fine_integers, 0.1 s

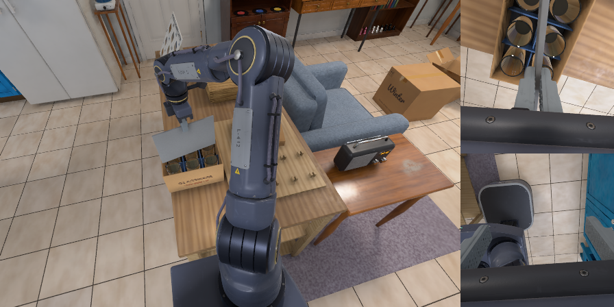R 370 -317 595, 0 0 -100, 0 -100 0, 110. L -31 648 280, 0 -1 -100, 23 -97 1, 5. Base. Head 76 52. Camera -10 74 829, 15 60 -78, 97 -25 0
37007,-31746,59455,-31413,8,26,11000,-3058,64803,28029,31133,3632,-22,498,0,0,0,13216,9015

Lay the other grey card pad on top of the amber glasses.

36989,-31722,59463,-31410,7,30,11000,-3039,64807,28034,31131,3661,-25,27,6,4,0,13215,9015
